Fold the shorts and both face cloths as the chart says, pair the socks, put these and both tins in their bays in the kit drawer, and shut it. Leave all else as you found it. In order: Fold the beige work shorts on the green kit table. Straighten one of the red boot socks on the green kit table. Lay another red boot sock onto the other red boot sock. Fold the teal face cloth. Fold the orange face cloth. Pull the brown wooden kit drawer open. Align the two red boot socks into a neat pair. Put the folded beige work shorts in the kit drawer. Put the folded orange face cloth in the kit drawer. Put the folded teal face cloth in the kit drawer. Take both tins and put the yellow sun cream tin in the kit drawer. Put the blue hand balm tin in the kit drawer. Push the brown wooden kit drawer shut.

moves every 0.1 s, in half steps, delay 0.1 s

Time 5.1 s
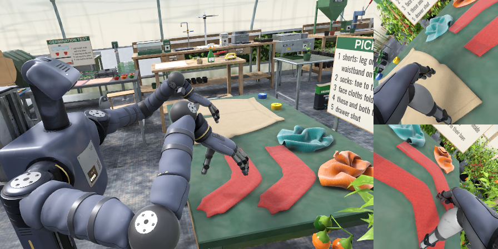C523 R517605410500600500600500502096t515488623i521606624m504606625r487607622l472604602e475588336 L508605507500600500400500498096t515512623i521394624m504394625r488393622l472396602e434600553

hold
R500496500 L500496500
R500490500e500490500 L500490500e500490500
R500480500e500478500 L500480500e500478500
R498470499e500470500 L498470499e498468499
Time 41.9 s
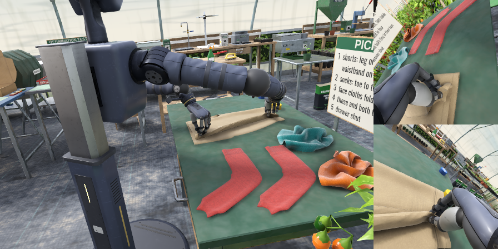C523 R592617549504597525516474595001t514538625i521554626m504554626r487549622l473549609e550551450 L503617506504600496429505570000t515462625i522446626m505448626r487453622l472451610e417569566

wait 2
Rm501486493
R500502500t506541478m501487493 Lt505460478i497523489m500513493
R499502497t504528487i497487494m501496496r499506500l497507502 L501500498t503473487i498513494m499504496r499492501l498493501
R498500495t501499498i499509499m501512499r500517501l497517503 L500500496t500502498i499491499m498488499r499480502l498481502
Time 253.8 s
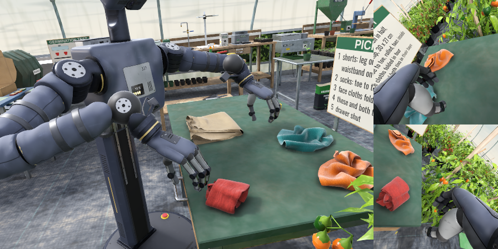C523 R493586373509600497595490469048t515516624i521579626m504578625r487579622l472581609e391559355 L558586457507600494421509560046t515484624i521423625m504423625r487422622l472420609e550553553

R538498530499522502500
R526498520500516500500
R513500511500508500500
hold
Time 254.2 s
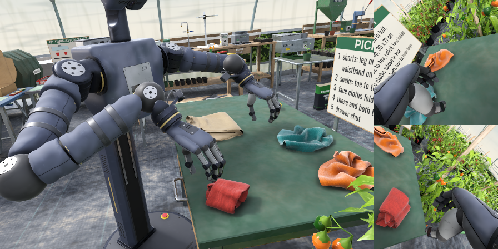C523 R502585380508600496588491453048t515516624i521579626m504578625r487579622l472581609e409566356 L559586457507600494421509560046t515484624i521423625m504423625r487422622l472420609e550553553

hold
hold
hold
B505500508
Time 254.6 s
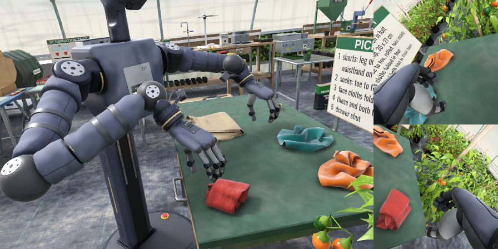C523 R502585380508600495587491452048t515516624i521579626m504578625r487579622l472581609e410567356 L558586457507600494421509560046t515484624i521423625m504423625r487422622l472420609e550553553

B515500523
L504502500 B525501541
R510504498 L509504500502498501500 B533502555
B538502563
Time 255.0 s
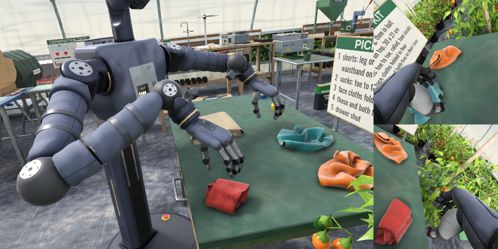C523 R516585382509600496591490460048t515516624i521579626m504578625r487579622l472581609e423567352 L566585463508600495416509553046t515484624i521423625m504423625r487422622l472420609e550553557

B542503567
R499498502 B543503569
L499500502 B541503565
B536502557
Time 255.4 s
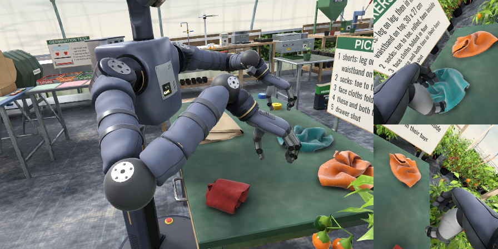C523 R553585393509600498597491479048t515516624i521579626m504578625r487579622l472581609e466567344 L585585483508600497406509534046t515484624i521423625m504423625r487422622l472420609e549553571

B529502546
B521501533
L494496499 B511501516
R493498496 L496496496
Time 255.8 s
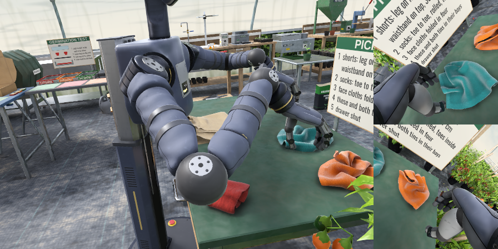C523 R574585404509600499599491492048t515516624i521579626m504578625r487579622l472581609e498567344 L594586497508600498403508522046t515484624i521423625m504423625r487422622l472420609e547553581

hold
hold
L502502501500502500500
hold
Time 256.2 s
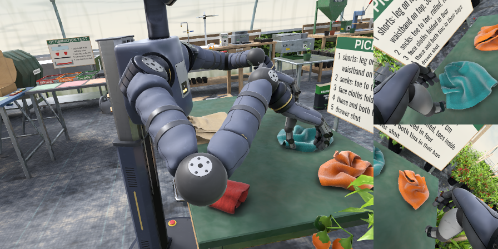C523 R573585403509600499599491492048t515516624i521579626m504578625r487579622l472581609e499566344 L593585496509600498403509522046t515484624i521423625m504423625r487422622l472420609e547553581

hold
hold
B500500500
hold
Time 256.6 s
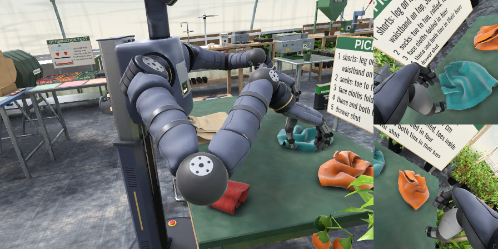C523 R573585403509600499599491492048t515516624i521579626m504578625r487579622l472581609e499567344 L594586496508600498403509523046t515484624i521423625m504423625r487422622l472420609e547553581

R500502500e497496501 L500502500e497496501
R500502500e493492501 L500502500e497490501
Re491486500 Le495486502
Re489482499 Le495484502
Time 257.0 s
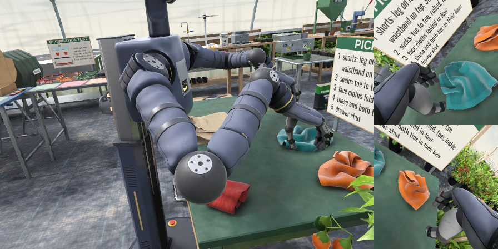C523 R573585403509600499599491492048t515516624i521579626m504578625r487579622l472581609e498566344 L594586496508600498403509523046t515484624i521423625m504423625r487422622l472420609e547552581

Re488480501 Le495480502
Re486478502 Le493476501
Re486476502 Le493474501
Re486474502 Le493476501
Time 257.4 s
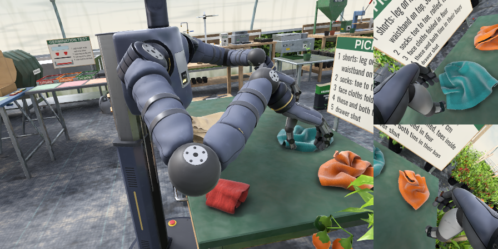C523 R573585403509600499599491492048t515516624i521579626m504578625r487579622l472581609e496561344 L594586496508600498403508523046t515484624i521423625m504423625r487422622l472420609e545548581

Re486474502 Le493476501
Re487474503 Le494474499
Re489476504 Le494476499
Re489478504 Le494478499
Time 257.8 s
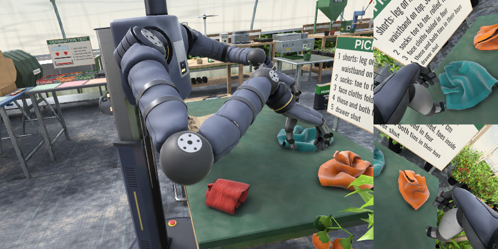C523 R573586403509600499599491492048t515516624i521579626m504578625r487579622l472581609e493555345 L594586496508600498403508523046t515484624i521423625m504423625r487422622l472420609e544542581

Re492480503 Le496482498
R500498500e495484502 L500498500e496486498
R500498500e496488503 Le498490499
hold
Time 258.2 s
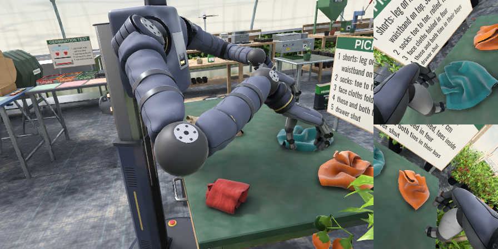C523 R573585403509600499599491492048t515516624i521579626m504578625r487579622l472581609e491551345 L594586496508600498403509523046t515484624i521423625m504423625r487422622l472420609e543538581

hold
hold
hold
R503498513501498498500t500505500i500494500m500495500r500495500l500494500 L501500503500502500500t500495500i500505500m500505500r500505500l500504500
R504498529500498496500 L500502504500504500500
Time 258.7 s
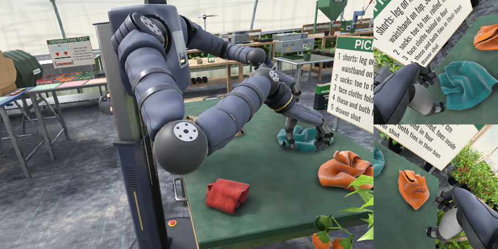C523 R573586403509600499599491492048t515516624i521579626m504578625r487579622l472581609e491550345 L594586496508600498403509523046t515484624i521423625m504423625r487422622l472420609e543537581

R506502546499496493500i500494500m500495500r500495500l500495500 L500508509500506500500i500505500m500505500r500505500l500504500
R508504560500494491500t500501500i500498500m501500500r500497500l500498500 L501512512500506500500t500498500i500501500m500501500l500503500
R511506568500494491500t501507499i500495499m500498500r500498500 L503514513500508500500t500493499i500503499m500502499
R511508572499494488500t500502500i500499500 L502514510500510500500t500499500i500501500m500501500
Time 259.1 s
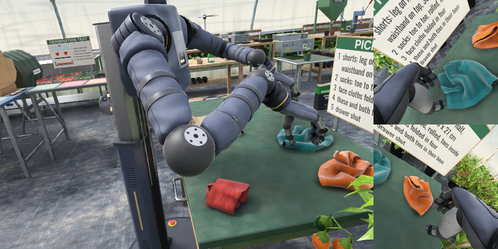C523 R575586413514599499599486495037t515520624i521572626m504573625r487573622l472575609e495555350 L594587498508600498404509527036t515479624i521428625m504428625r487428622l472425609e541536583

R509512572499494488500t500504499i500497499 L502516510500510500500t500496500i500503500m500502500
R510514570501492489500t500499501i500502500e524526541 L504518511500508500500t500502501i500499501m500500501
R508514569501492489500e522524540 L502520510498508499500i500499500
R506514568500494487500e518528545 L503520508498510499500m500499500
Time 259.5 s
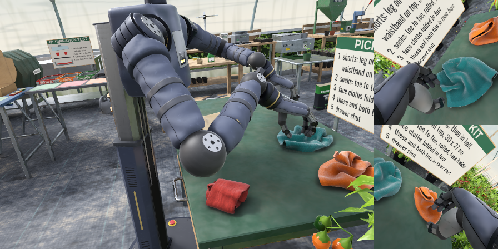C523 R577588428522598500598478500031t515524624i521569625m504572625r488572622l472574609e501562360 L595591500508600497406508533031t515475624i521430625m504429625r488428622l472426609e539535585

R504518572500496482500t500499500e510534547 L503522508500512500500t500501500
R503524571500498478500 L504522506500512500500
R502530572501500476500 L504522506500512500500
R499534573501500476500 L504524504500514500500
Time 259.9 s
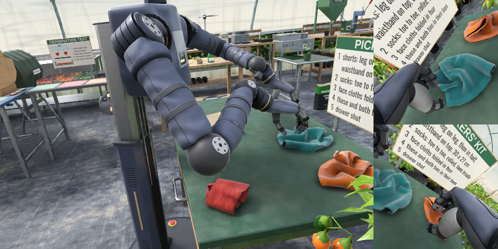C523 R579592444535594501594465503034t515522625i521571625m504572625r488572622l472574609e503570371 L595596502508600496409509541034t515477625i521429625m504429625r487428622l472426609e537535587

R500538572502500474500e490536555 L506528505500514500500
R501544565502500474500e489530553 L504530504500514500500
R502548555502500474500 L504532504500514500500
R503548544499500475500 L504534502500512500500
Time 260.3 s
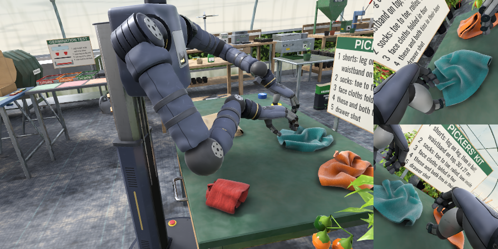C523 R580601460552586502586448502034t515522624i521571625m504572625r488572622l472574609e501578383 L596602503508600496414509551034t515477625i521429625m504428625r487428622l472426609e536535587

R508552529499498475500 L500538500500508500500
R513552518501498476500 L498538499
R513544509502500483500e501506521 L500532500
R512532504501500489500 L500524500
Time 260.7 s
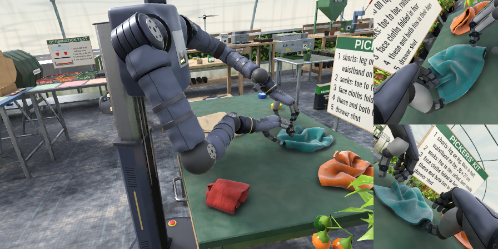C523 R582611467567574502574433503034t515522624i521571625m504572625r488572622l472574609e498582392 L597610503507600495418509556034t515477625i521429625m504428625r487428622l472426609e536537586

R508516502501500494500 L500512500
hold
hold
R499500497500500500500 L498500499
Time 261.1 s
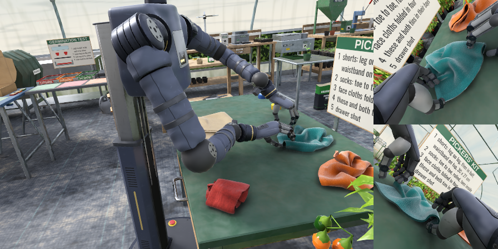C523 R584616468571571502571429502034t515522624i521571625m504572625r488572622l472574609e498583394 L597614503507600495418509556034t515477625i521429625m504428625r487428622l472426609e536539585

hold
R500500500
R503498499 L500504500
R505498498 L500510500
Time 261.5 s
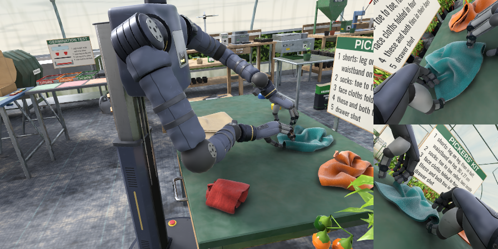C523 R584616467571571502571429502034t515522624i521571625m504572625r488572622l472574609e498583394 L597614503507600495418509556034t515477625i521429625m504428625r488428622l472426609e536539585

R508498497 L500516500
R510496498 L500518500
R514496498 L501518498
R519498498 L500520500
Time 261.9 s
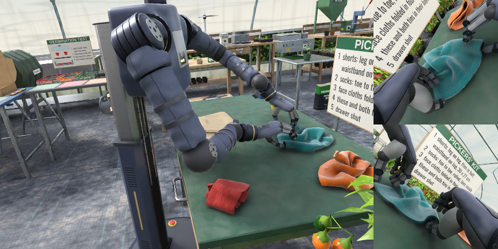C523 R586615467571571502571429502034t515522624i521571625m504572625r488572622l472574609e499582394 L597617503507600495418509556034t515477625i521429625m504428625r487428622l472426609e536541584

R521500497 L500518500
R521500499 L500514500
R518500500 L500510500
R513500500 L500506500
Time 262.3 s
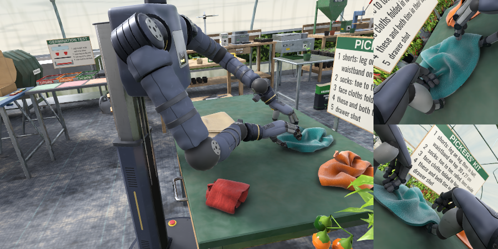C523 R590615467571571502571429502034t515522624i521571625m504572625r488572622l472574609e501581395 L597621503507600495418509556034t515477625i521429625m504428625r487428622l472426609e536543583

R507502499
hold
hold
hold
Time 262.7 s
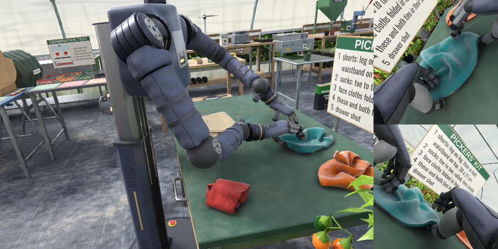C523 R592615467571571502571429502034t515522624i521571625m504572625r488572622l472574609e502581395 L597621503507600495418509556034t515478625i521429625m504429625r488428622l472426609e536543583

R498502499t500505500i500496500m500495500r500495500l500495500 L503506499498500499500t500495500i500504500m500505500r500505500l500505500
R498504499 L504506497
R497504501t500505500i500495500m500495500r500495500l500495500 L504506497499500497500t500494500i500504500m500505500r500505500l500505500
R497504501t500504500i500495500m500495500r500495500l500495500 L506506496t500494500i500504500m500505500r500505500l500505500
R496506500t500504500i500496500m500495500r500495500l500495500 L506506496499500497500t500494500i500504500m500505500r500505500l500506500
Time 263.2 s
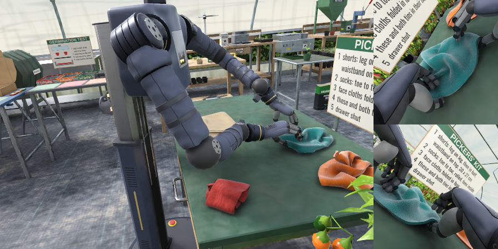C523 R591616467571571502571429502025t515527624i521567625m504567625r488567622l472569609e502581395 L597621503508600495418510556027t515475625i521433625m504433625r488433621l472431609e536543583

R496506498t500504500i500495500m500495500r500495500l500495500 L506506496497500496500t500494500i500504500m500505500r500505500l500506500
R498504499t500504500i500495500m500495500r500495500l500495500 L505506498t500494499i500504500m500505500r500505500l500506500
R498504499t500504500i500495500m500495500r500495500l500495500 L504506497t500493499i500504500m500505500r500505500l500506500
R497504501t500505500i500495500m500495500r500494500l500495500 L504506496498500499500i500504500m500505500r500505500l500506500
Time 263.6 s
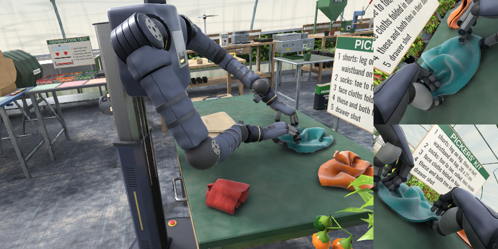C523 R590617467571571502571429502014t515531624i521561625m504561625r488561622l472563609e501582395 L599621502510599494418512556016t515470625i521438625m504439625r487439622l472438609e536544582

R496504500t499505500i500495500m500495500r500494500l500495500 L506506496499500497500t500496500i500505500m500505500r500505500l500506500
R496504500t499505500i500495500m500495500r500494500l501495500 L504504497499500497500t500496500i500505500m500505500r500505500l500506500
R498504499t500505500i500495500m500495500r500494500l501495500 L504504497t500496500i500505500m500505500r500505500l500506500
R500504500t500505500i500494500m500494500r500494500l500495500 L504506497498500499500t500495500i500505500m500505500r500505500l500505500
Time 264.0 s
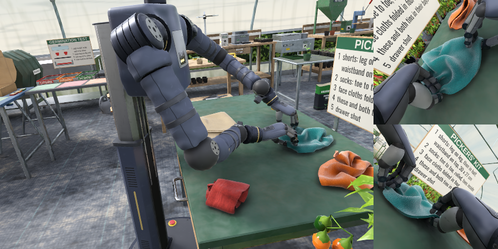C523 R589618467571571502571429502003t515537625i521555626m504554626r487554622l472557609e500582395 L600621501511599493418513556006t515465625i521443625m504445626r487446622l472446610e536545582

R500502500t500507499i500494499m500494499r500495500l500495500 Lt500494500i500506500m500506500r500505500
Rt500509499i499493498m500494499l500495500 L499506502t501492499i500506499m500506499r500504500
Rt501511497m501496498 Lt501496499i500508498
Rt502518494i499490497m501494497 Lt501488497
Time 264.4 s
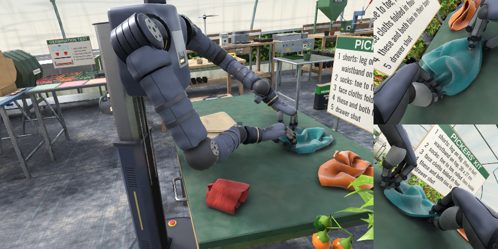C523 R589618467571571502571429502000t515537626i522552626m503551627r487548622l472550609e500582395 L600620501512599492418514556001t514464626i521447626m504449627r487452622l472451610e536545582

Rt503524491i499487495m501492496 Lt502481494i499510496m501506497
Lt503476491i498512495m501507496
Lt502476491
Rt502525491m501492496
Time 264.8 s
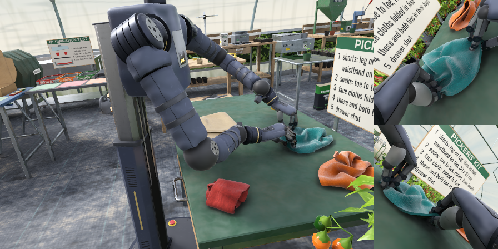C523 R589618467571571502571429502000t515537626i523550626m503551627r487547622l472549609e500582395 L600621501512599492418514556000t514463625i520448626m504449626r487453622l472451610e536545582

hold
R502498501 L499504502
R503484499500500504500 L501490503499498502500
R505470498502500510500e512492486 L502474505499496502500
R505464498503500513500e514490485 L504462504497496501500e504474511
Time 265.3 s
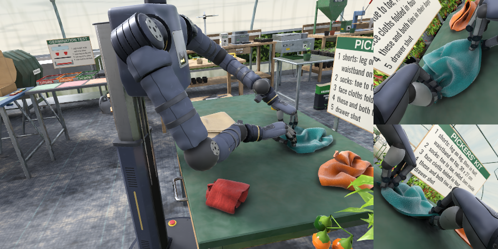C523 R589616467569572503572431502000t515537626i523550626m503550627r487547622l472549609e500582395 L600619501511599492418514555000t514462625i520448626m504449626r487453622l472451610e536545582

R504464497503500513500e511490487 L502458501496496503500t503478492
R504464497503500513500 L503460504496494503500
R504464497503500513500 L501460503
R505464498503500513500 L503460504497496501500
